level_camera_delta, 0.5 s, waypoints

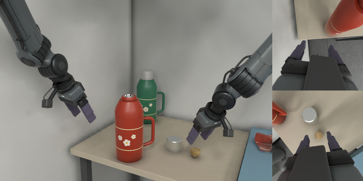R 226 391 845, -26 87 41, 84 0 54, 62. L -184 296 824, 32 88 35, 73 0 -68, 80. Base. Camera 475, 0 24 97, 100 0 0

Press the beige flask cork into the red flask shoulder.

R502511498 L500500500 B500500500
